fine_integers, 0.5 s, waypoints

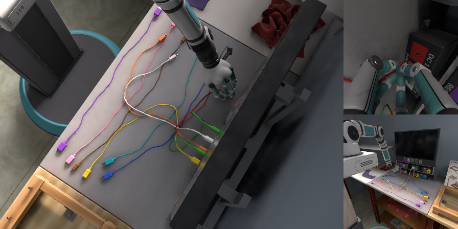R 737 167 34, 65 -19 -73, 41 -73 56, 8, tips 0 -19 145, 2 -4 141, 7 7 144, -4 6 144, -13 0 146. Base. Camera 748 -244 1274, -11 19 -98, 85 53 1
73744,16731,3385,24423,8401,8300,814,0,-1887,14523,169,-382,14136,703,669,14418,-423,635,14382,-1302,-14,14646,0,0,0

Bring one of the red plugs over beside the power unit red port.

70140,16846,12385,24423,8387,8287,0,0,-786,13897,-793,287,13390,-406,-545,13399,535,-706,13302,891,238,13312,57,16,4
